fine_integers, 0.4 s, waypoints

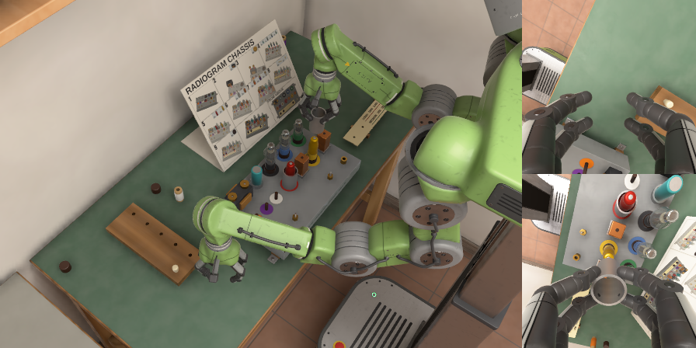R 475 -93 251, 1 0 -100, 94 33 0, 18, tips 19 -16 145, 18 17 145, -18 18 145, -18 -19 145. L 424 397 145, -1 0 -100, 88 48 -1, 42, tips 18 29 147, 18 -29 147, -18 -29 146, -18 28 147. Base. Camera 11 806 1341, 35 -47 -81, -80 -60 1
47502,-9349,25088,18081,25608,18,1770,1928,-1640,14467,1842,1730,14500,-1842,1838,14495,-1842,-1866,14525,42414,39677,14506,-16012,-26978,76,4173,1806,2876,14703,1842,-2897,14683,-1842,-2870,14650,-1842,2842,14654,0,0,0

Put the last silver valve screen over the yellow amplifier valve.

47118,-8310,17060,18191,25510,3,270,1669,281,13555,2242,-1366,12901,-1442,-1367,12792,-1442,1533,12626,42424,39657,14518,-16007,-26973,69,4205,1810,2970,14699,1842,-2885,14687,-1842,-2841,14657,-1842,2874,14661,-10,2,2
